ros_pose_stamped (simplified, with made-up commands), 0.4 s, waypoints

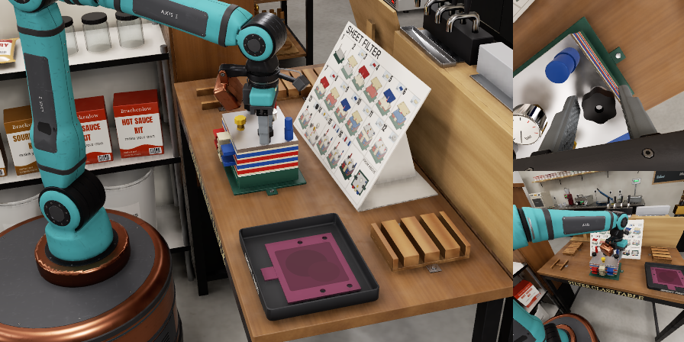R 465 -400 132, 0 0 -100, -52 -85 0, 44. Camera -73 -1692 897, 31 79 -52, 92 -39 -4
pose: {position: {x: 0.4647, y: -0.3997, z: 0.1321}, orientation: {x: -0.963, y: 0.271, z: 0.001, w: 0.002}}
gripper: {position: 0.0441}

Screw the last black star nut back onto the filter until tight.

pose: {position: {x: 0.4636, y: -0.3991, z: 0.1329}, orientation: {x: -0.999, y: 0.043, z: -0.002, w: -0.002}}
